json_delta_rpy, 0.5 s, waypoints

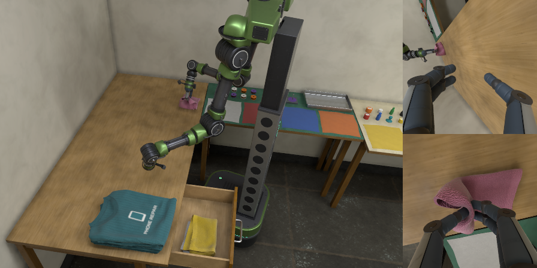R 482 -232 839, 10 -6 -99, 12 -99 7, 0, tips 0 -8 143, 12 9 145, -12 10 145. L 387 410 877, 16 -82 -56, 20 58 -79, 51, tips 0 35 145, 12 -34 147, -12 -33 146. Base. Camera -242 1482 2113, 25 -72 -65, -93 -37 5

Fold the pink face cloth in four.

{"right": {"position": {"x": 4.8, "y": -27.9, "z": -3.4}, "rotation": {"roll": 7.5, "pitch": -0.4, "yaw": -0.4}, "thumb": {"thumb_x": 0.0, "thumb_y": 16.7, "thumb_z": -8.6}, "index": {"index_x": 0.0, "index_y": -13.7, "index_z": -6.0}, "middle": {"middle_x": 0.0, "middle_y": -12.9, "middle_z": -5.6}}, "left": {"position": {"x": 0.1, "y": 0.1, "z": -0.1}, "grip": 0.40, "thumb": {"thumb_x": 0.0, "thumb_y": 0.3, "thumb_z": 0.0}, "index": {"index_x": 0.0, "index_y": -0.2, "index_z": -0.4}, "middle": {"middle_x": 0.0, "middle_y": -0.3, "middle_z": 0.0}}}
